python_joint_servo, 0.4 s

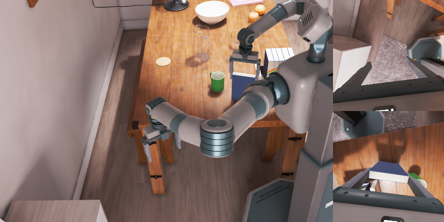R joints 102 14 -106 111 -85 75 -40, 536 12 913, 0 -1 -100, 72 70 -1, 125. L joints 61 132 -73 125 104 -72 -5, 215 640 987, 2 -2 -100, 2 -100 2, 128. Torso joints 677. Base. Camera -779 989 2169, 69 -27 -67, -43 -90 -9
right.servo_j([1.785, 0.247, -1.847, 1.935, -1.486, 1.301, -0.691])
right.gripper.move(0.125)
left.servo_j([1.068, 2.306, -1.279, 2.183, 1.821, -1.252, -0.090])
left.gripper.move(0.128)
torso.move(0.677)
base.move(0.000, 0.000, 0.000)

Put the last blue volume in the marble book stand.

right.servo_j([1.913, 0.269, -1.758, 1.928, -1.330, 1.381, -0.734])
right.gripper.move(0.110)
left.servo_j([1.069, 2.308, -1.281, 2.183, 1.821, -1.251, -0.093])
